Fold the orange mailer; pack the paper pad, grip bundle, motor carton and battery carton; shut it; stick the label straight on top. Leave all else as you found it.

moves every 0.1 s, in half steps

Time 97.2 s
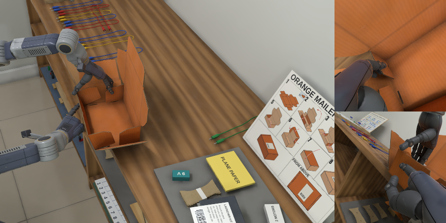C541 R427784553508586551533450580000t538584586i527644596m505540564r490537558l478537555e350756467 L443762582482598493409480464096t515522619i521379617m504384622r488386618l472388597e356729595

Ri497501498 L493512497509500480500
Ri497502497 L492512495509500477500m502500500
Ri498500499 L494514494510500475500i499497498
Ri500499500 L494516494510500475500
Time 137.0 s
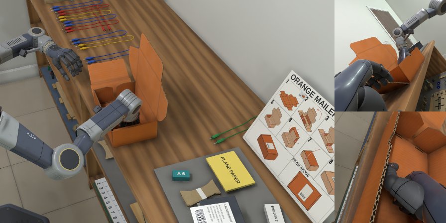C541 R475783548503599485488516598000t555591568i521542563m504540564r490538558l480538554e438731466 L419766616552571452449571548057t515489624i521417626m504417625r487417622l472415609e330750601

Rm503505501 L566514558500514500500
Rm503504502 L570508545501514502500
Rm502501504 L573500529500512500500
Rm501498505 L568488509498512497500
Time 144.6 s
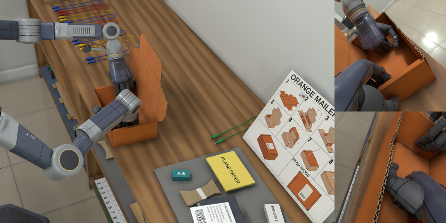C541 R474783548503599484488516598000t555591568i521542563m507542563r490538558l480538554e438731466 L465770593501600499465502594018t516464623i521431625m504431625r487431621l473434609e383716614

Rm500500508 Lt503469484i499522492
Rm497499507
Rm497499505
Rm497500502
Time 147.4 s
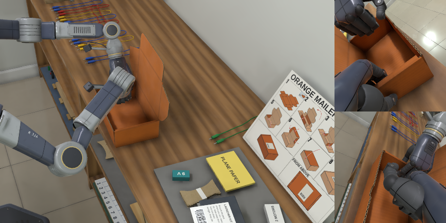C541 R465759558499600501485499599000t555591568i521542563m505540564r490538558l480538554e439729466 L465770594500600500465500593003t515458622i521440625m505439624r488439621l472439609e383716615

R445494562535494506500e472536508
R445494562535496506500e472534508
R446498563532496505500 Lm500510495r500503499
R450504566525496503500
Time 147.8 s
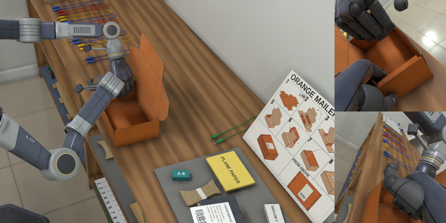C541 R453758574495597525482474595000t555591568i521542563m505540564r490538558l480538554e433737469 L465770594500600500464500593003t515458622i521440625m505439624r488439621l472439609e383716615

R459512569514498503500
R470516564
R483510537
hold
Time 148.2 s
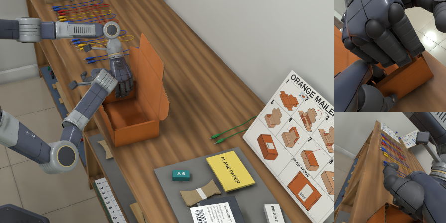C541 R447761587493595531482468593000t555591568i521542563m505540564r490538558l480538554e431737477 L465770595500600499465500594003t515458622i521440625m504439624r488439621l472439609e383716615

hold
hold
R499498498
hold
R500498500
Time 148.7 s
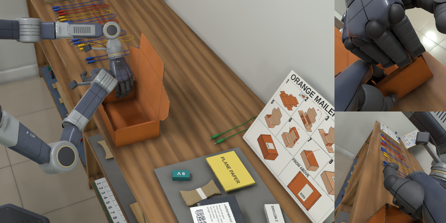C541 R447760587493595531482468593000t555591568i521542563m505540564r490538558l480538554e431737476 L465770594500600500464500593003t515458622i521440625m504439624r488439620l473439609e383716615

Lt504472485i499518493r500503499l499501500
hold
hold
Lt504475488i500516494l500501500
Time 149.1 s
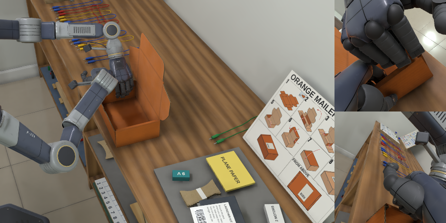C541 R447760587493595531482468593000t555591568i521542563m505540564r490538558l480538554e431737477 L465770594500600500465500594003t515458622i520440625m504439624r487439620l472440609e383716615

Lt503483493i501512496m500507497r501502499
Lt502487495i501509497m500506497
Lt501490496i500507498m500505498r500501500
Lt501492497i500506498m500504498r500499500l501501500
Lt501493498i500505499
R499502498 Lt500495498i500504499m500503499
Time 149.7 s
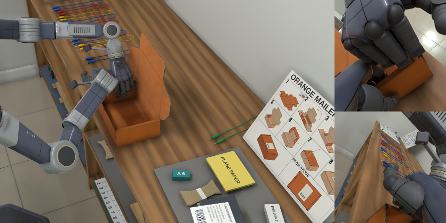C541 R447760587493595531482468593000t555591568i521542563m505540564r490538558l480538554e431737477 L465770594500600500464500593005t516460623i521439625m504440624r488439620l472440609e383716615

R499512498500498500500 Lt500494498m500504499r500499501
R498522497500496500500
R500524496
R500520496 Lt500494498m501503498l499501500
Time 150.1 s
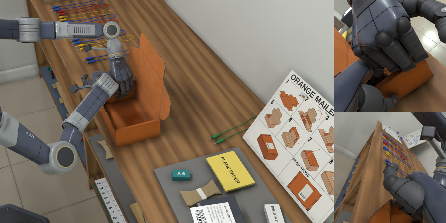C541 R447764586492595531480468593000t555591568i521542563m505540564r490538558l480538554e430738477 L465770594500600500464500593005t516460623i521439625m504440624r488438621l473441609e383716615

R498518497 Lr500501500
R498518497 Ll500501500
R498524497m501500501 Lm500503499
R497530495m501499502 Ll501502500
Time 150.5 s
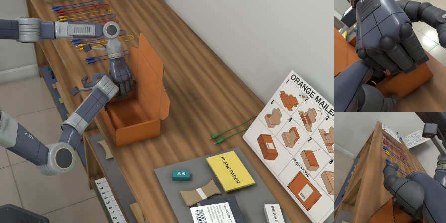C541 R447766586493594532480467592000t555591568i521542563m505541562r490538558l480538554e429739477 L465770594500600500464500593006t515460623i521439625m504439624r488439621l472441609e383716615

R498536494497498499500m501498504 Lt501495499
R498542494m501498505e496504498
Rm500498506
R497542495m499498506
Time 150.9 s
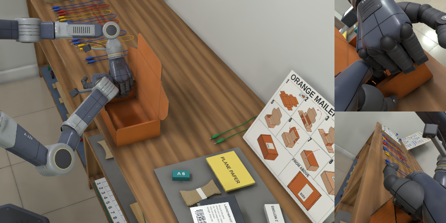C541 R448766586494594534479466592000t555591568i521542563m506541563r490538558l480538554e430739476 L465770594500600500464500593006t515460624i521439625m504439624r488439621l472441610e383716614

Rm498498506
Rm498498505
Rm499498503 Lt501493498
Rm500498502 Lm500503499
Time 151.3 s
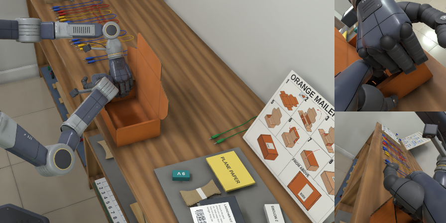C541 R448766586495594534479466592000t555591568i521542563m504540565r490538558l480538554e430739476 L465770594500600500464500593006t515460624i521439625m504440624r488439621l472442610e383716614

R498538497t506495505i499495511m501498525r500496515l501496512 Lt501495498i500503499
R499516498t514480520i500502542m500547562r498516552l497506540 Lt501498500i500501500m500501500l500501500
R500490500t508459538i500541560m498577556r496551561l493532554 Lt500501500i500499500m500499500r500499500l500499500
R503472505t484436549i503568549m497590533r497557546l494564538 Lt500501499i500497500m500497500r500497500l500497500
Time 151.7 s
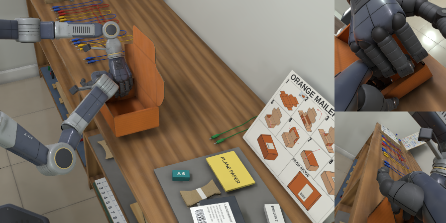C541 R448761586494594534480466592000t567574586i520541596m505559618r489549607l473541594e431738476 L464770595500600500464500593011t514466625i521440625m504441624r488439621l472442610e383716614

R502474503495500503500t455424539i502577521m497577495r499556515l499562509 Lt501499498i500495500m500495500r500496500l500495500
R507464486497508502500t451438520i499554495m499527494r500527501 Lt501501499i500495500m500495500r500495500l500495500
R516448451497518499500t463457501i498520492m501491503r500514498l500513495 L496494498t502512500i500488500m500487501r500489500l498487500
R528450425497526499500t481476494i499496502m502479508r500507499l500508496e504502443 L492476495t501526500i500481500m500483501r500485501l500477499
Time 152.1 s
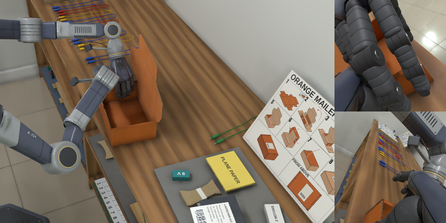C541 R451754582495595530486469594096t520495625i521617618m502624620r487603622l472601604e433736473 L465770595499600499465500594020t515468624i521433625m504433624r488432621l472434610e383716615

R531458411496530500500t494491497i500489506m502483506l499505497 L495456496t500526500i500484500m500483501l500483500
R536464408494534502500t500499500m501492502l498504498 L497446499t500514500m500491500r500490500l501490499
R534466409494534502500t502503501l499501499 L497444499t500503500l501497500
R534466409494532502500t501502501i500498501l500499501 L492428498e498470516
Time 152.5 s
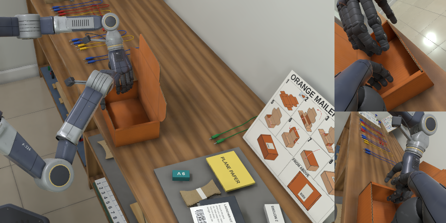C541 R458746563502596527509473596096t515487623i521607624m504607625r487607622l471606601e430739460 L465759594500600500464500593058t515491624i521417625m504418625r488417622l473416609e383713617

R532464410494532502500 L485414495500498500500l500499500e492464522
R532464410493532500500l501498501 L475424497499490498500
R534464409491534501500l501499500e497492459 L467444504496482498500
R534464409491534501500e500488460 L458466513496474498500
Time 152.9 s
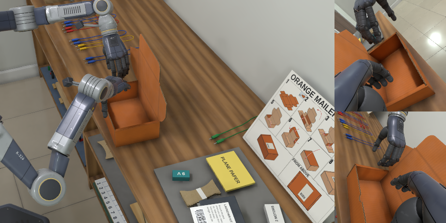C541 R466739543507597522532477592096t515488623i521606624m504606625r487607622l472603602e428739450 L460744594501600499458501591057t515490624i521417625m504418625r488416622l473415609e377708623

R531468416493530500500l500500501e499490465 L455480515495468496500
R519480448496518500500l500499501 L452484514495466496500
L452484514495468496500
R499498498l500501500 L453484516494468494500
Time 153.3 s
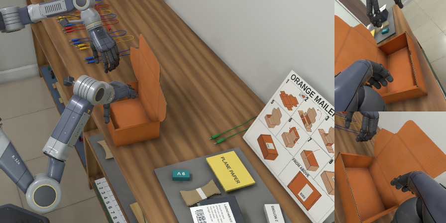C541 R470734531509598518545480587096t515488623i521606624m504606625r487607622l472603603e427738446 L450740598505600497437506577057t515490624i521417625m504418625r488416622l473415609e361714629

L453484516495466496500e431520511
L452484514495466496500e433516507
L451484513495468496500e436518503
L453482511493468497500e440518498
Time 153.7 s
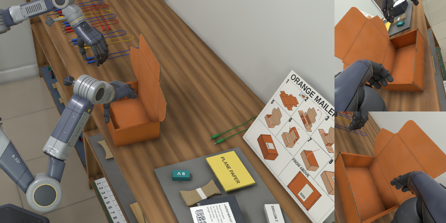C541 R470734531509598518545480587096t515488623i521606624m504606625r487607622l472604603e427738446 L440736601510599494420511559057t515490624i521417625m504418625r488416622l473415609e346719631

L457484511495470496500e445516495
L472490508498482497500
hold
hold
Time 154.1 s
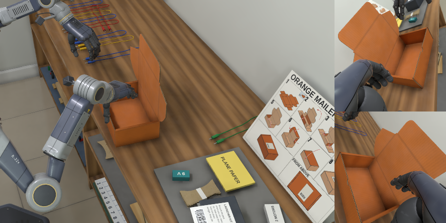C541 R470734531509598518545480587096t515488623i521606624m504606625r487607622l472604603e427738446 L434734603513599494412514546057t515490624i521417625m504418625r488416622l473415609e338721630

hold
L499498498500500500500 B500499501
B500493507
B500482520
